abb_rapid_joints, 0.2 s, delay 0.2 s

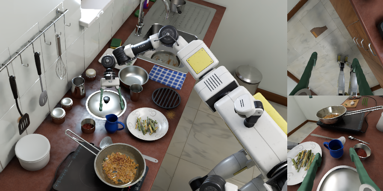R joints -3 121 2 81 10 67 -103, 609 -491 957, 18 77 -61, 97 -23 0, 101. L joints 169 31 -120 96 -84 38 146, 578 291 1032, -5 0 -100, 0 -100 0, 124. Torso joints 292. Camera 1079 616 2298, -36 -61 -71, -91 40 12
T_ROB_R: MoveAbsJ [-2.8,121.2,2.1,80.5,9.9,67.3,-103.1], vmax, fine, tool0;
T_ROB_R: g_MoveTo 101.0;
T_ROB_L: MoveAbsJ [169.4,31.3,-120.1,96.0,-83.7,37.6,146.4], vmax, fine, tool0;
T_ROB_L: g_MoveTo 124.0;
Set_torso [291.8];

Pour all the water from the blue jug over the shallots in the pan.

T_ROB_R: MoveAbsJ [-10.2,121.7,5.6,81.8,11.9,61.8,-103.9], vmax, fine, tool0;
